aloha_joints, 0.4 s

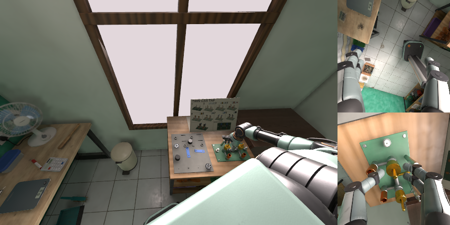R joints -33 66 85 66 -50 29, 295 -599 100, 8 -6 -99, 84 -54 10, 38, tips 0 -28 145, 12 27 147, -12 27 146. L joints 25 82 114 -87 115 -63, 389 452 521, 1 -1 -100, 0 -100 1, 126, tips 0 75 145, 12 -74 147, -12 -74 147. Torso joints 899. Base. Head -26 46. Camera 125 -35 862, 63 -30 -72, -43 -90 0
[0.429, 1.423, 1.992, -1.517, 2.003, -1.105, 1.00, 0.000, 0.075, 0.145, 0.012, -0.074, 0.147, -0.012, -0.074, 0.147, -0.572, 1.154, 1.476, 1.148, -0.871, 0.502, 0.30, 0.000, -0.028, 0.145, 0.012, 0.027, 0.147, -0.012, 0.027, 0.146, 0.899, 0.000, 0.000, 0.000, -0.449, 0.801]

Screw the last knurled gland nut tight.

[0.430, 1.422, 1.992, -1.518, 2.005, -1.105, 1.00, 0.000, 0.075, 0.145, 0.012, -0.074, 0.147, -0.012, -0.074, 0.147, -0.560, 1.155, 1.409, 1.301, -0.856, -0.407, 0.30, 0.000, -0.028, 0.145, 0.012, 0.027, 0.147, -0.012, 0.027, 0.146, 0.899, 0.000, 0.000, 0.000, -0.448, 0.801]
